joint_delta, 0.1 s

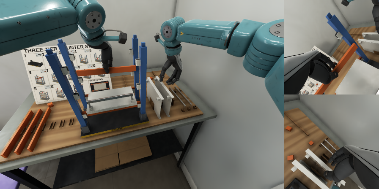R joints 124 29 -113 61 -77 94 -62, 630 -265 986, 0 45 -89, 0 -89 -45, 27, tips 16 26 124, 22 68 125, 5 68 125. L joints 124 5 -93 65 78 -77 49, 641 -6 1074, 3 10 -99, -98 20 -1, 2, tips 19 -39 123, 24 -57 124, 4 -54 122. Torso joints 213. Base. Head -16 38. Camera 192 -24 1279, 76 -22 -61, -27 -96 0

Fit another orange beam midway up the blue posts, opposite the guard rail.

R500501500501500500501500t500500500i500500500 L493508503497497514481498t502478490i498510496m501510494
